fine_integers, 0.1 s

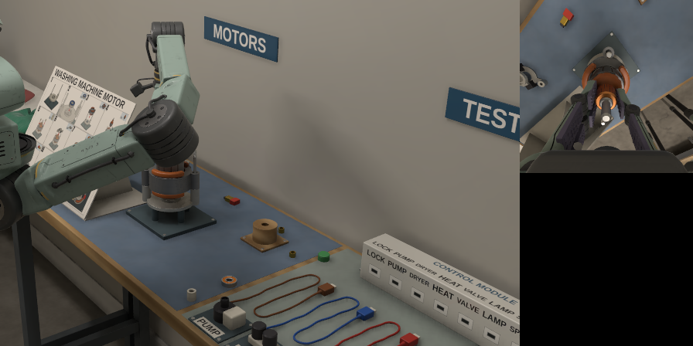R 632 41 196, 1 0 -100, -65 -76 0, 29. Base. Camera -238 -1306 791, 60 70 -38, 77 -64 4
63210,4084,19554,29455,-10907,149,2874,0,0,0

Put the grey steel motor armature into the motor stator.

63113,4085,20040,29461,-10910,168,0,6,1,1
